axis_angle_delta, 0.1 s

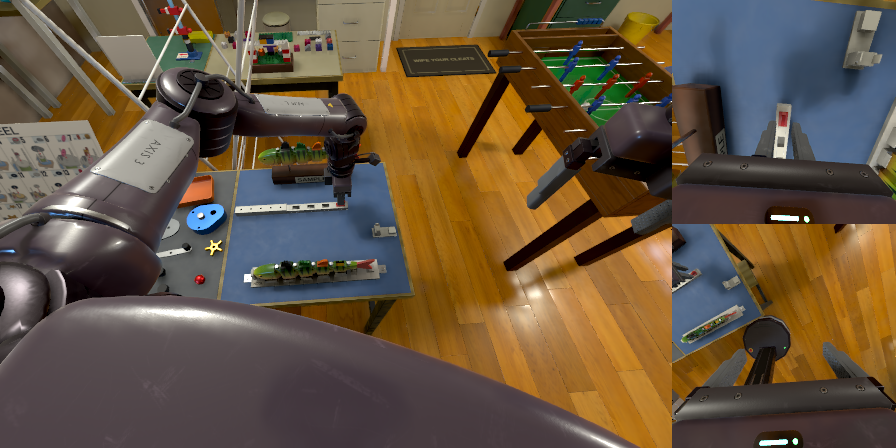R 386 -219 1229, 0 0 -100, 0 -100 0, 110. L 579 152 856, -1 0 -100, -93 -37 1, 22. Base. Head 18 59. Camera 121 20 1498, 49 16 -86, 30 -95 0

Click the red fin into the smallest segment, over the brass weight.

right position: 0.0 0.0 0.0; rotation: -0.31 -0.95 -0.04 0.1
left position: 0.1 0.0 -1.3
base: 0.0 0.0 0.0
